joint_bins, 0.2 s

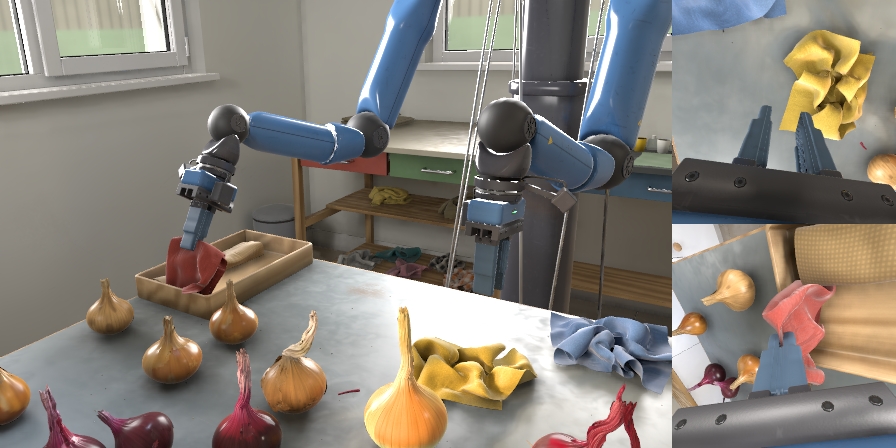R joints 18 21 86 12 -77 -110, 656 -352 112, 54 4 -84, -84 -4 -54, 2. L joints -11 12 103 -2 -107 -79, 518 135 103, 14 0 -99, 99 0 14, 28. Torso joints 656. Base. Camera 1262 435 452, -75 -58 -31, -60 80 -3

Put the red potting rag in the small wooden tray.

129 123 127 131 137 125 9 128 128 128 128 128 128 76 128 128 128 128
